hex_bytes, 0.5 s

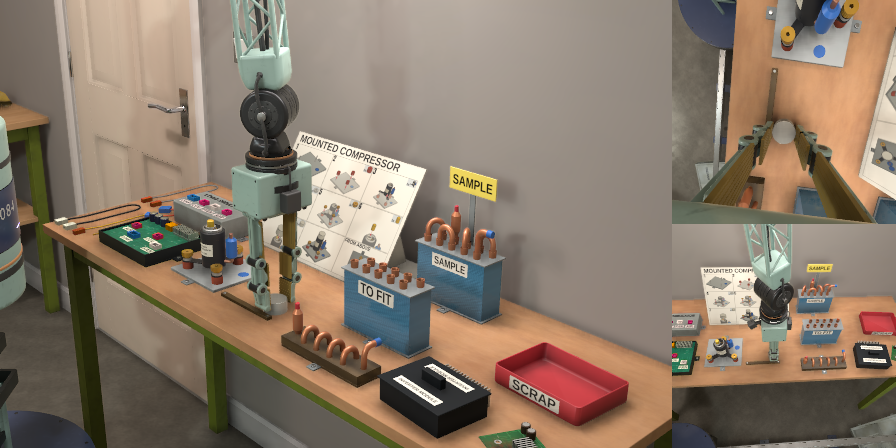R -112 717 1548, 0 100 0, 74 0 67, 43. Base. Camera 1458, 0 35 94, 100 0 0

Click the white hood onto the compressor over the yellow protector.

8EE80F655800800800C9D800800800
